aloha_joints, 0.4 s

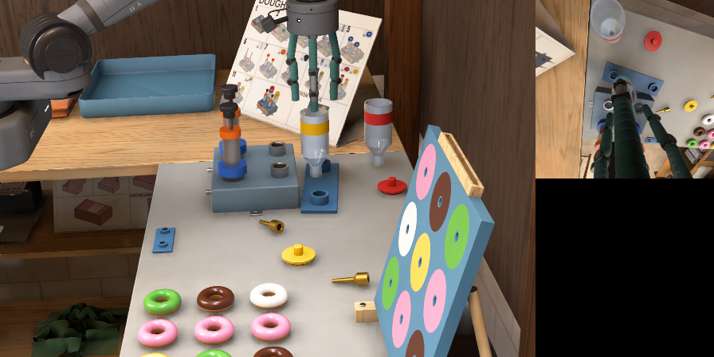R joints 1 -24 56 46 -28 93 -60, 670 190 178, 0 0 -100, 82 -57 0, 73. Torso joints 801. Camera 553 -1496 764, 1 91 -41, 100 -3 -4
[0.018, -0.423, 0.984, 0.801, -0.488, 1.625, -1.044, 0.57, 0.801]

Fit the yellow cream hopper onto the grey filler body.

[0.065, -0.487, 1.031, 0.866, -0.432, 1.482, -0.968, 0.57, 0.801]
